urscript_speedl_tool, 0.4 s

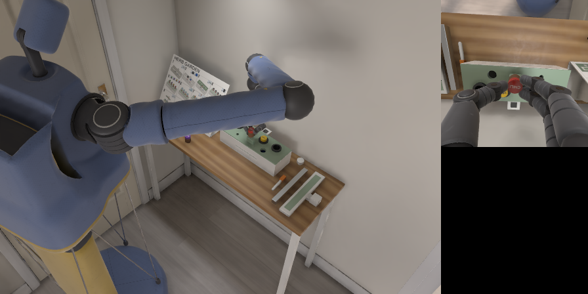R 151 1243 1323, -1 100 1, -72 -1 69, 21, tips 0 -24 176, 15 19 178, -15 20 178. Base. Camera 1441, 0 72 69, 100 0 0

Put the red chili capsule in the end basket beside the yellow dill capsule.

speedl(in_tool([-0.108, -0.201, -0.004, 0.00, 0.00, 0.00]), a=5)
rq_move(245)
set_thumb([0.000, 0.000, 0.000])
set_index([0.000, 0.000, 0.000])
set_middle([0.000, 0.000, 0.000])
set_base([0.000, 0.000, 0.000])
